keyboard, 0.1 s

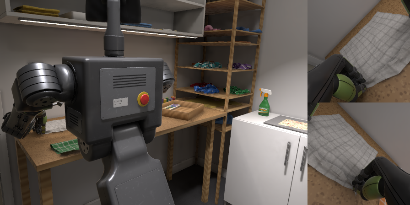R -445 439 1296, -1 100 1, -78 -1 63, 0, tips 14 40 124, 21 48 125, 3 46 125, -13 47 122, -28 49 109. L -600 439 1166, -1 100 1, 51 1 -86, 0, tips 16 -33 123, 21 -46 124, 4 -46 124, -12 -47 122, -28 -49 109. Base. Camera 453, 1 22 98, 100 -3 0

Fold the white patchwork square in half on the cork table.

R> r4 s2 L> r4 s2
